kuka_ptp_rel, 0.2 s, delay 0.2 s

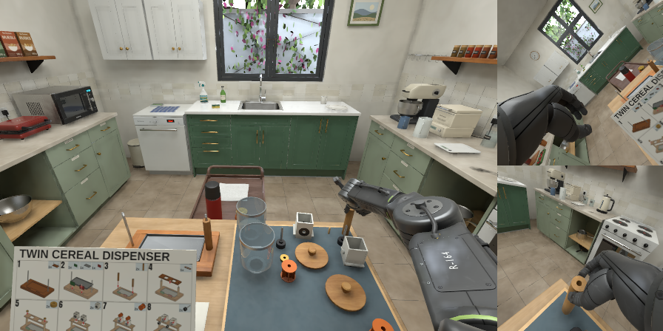R joints 82 59 -116 40 66 -45 115, 556 -700 129, 41 -8 -91, -18 -98 1, 11, tips 13 22 104, 14 53 105, 5 37 53, -8 35 48, -18 34 43. L joints 115 73 -92 96 102 -52 -9, 572 329 455, 36 -11 -93, -79 50 -36, 16, tips 13 -25 105, 20 -53 105, 5 -54 106, -8 -34 55, -18 -33 50. Torso joints 851. Base. Head -28 27. Camera 135 -43 670, 79 -41 -46, -47 -88 0

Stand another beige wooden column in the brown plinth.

R: PTP_REL {A1 5.92, A2 2.15, A3 -3.72, A4 4.33, A5 -0.02, A6 -2.37, A7 0.12}
R: GRIP(0.0)
L: PTP_REL {A1 0.05, A2 0.02, A3 0.03, A4 0.00, A5 0.02, A6 -0.07, A7 0.00}
L: GRIP(16.7)
